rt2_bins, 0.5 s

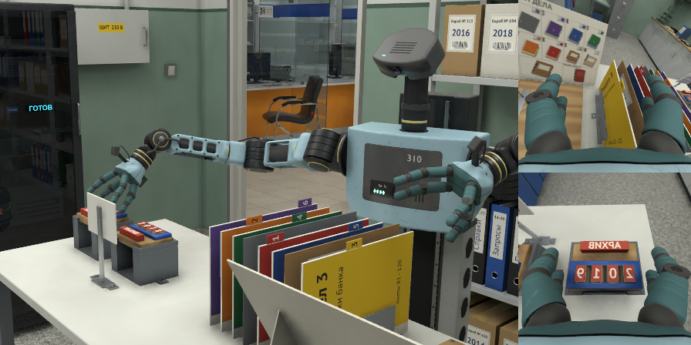R 392 -727 140, 73 -19 -66, -25 -97 -1, 112, tips 19 -69 129, 19 70 128, -19 71 128, -19 -71 128. L 495 210 297, 80 -46 -38, -34 -88 33, 112, tips 19 66 131, 19 -66 131, -19 -66 131, -19 66 131. Base. Camera 1568 619 596, -80 -57 -21, -58 81 1

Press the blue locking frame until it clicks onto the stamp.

0 128 128 128 128 128 128 86 128 138 130 128 116 131 128 115 131 128 141 131 128 128 128 128 128 128 0 128 128 128 128 128 128 128 128 128 128 128 128 128 128 128
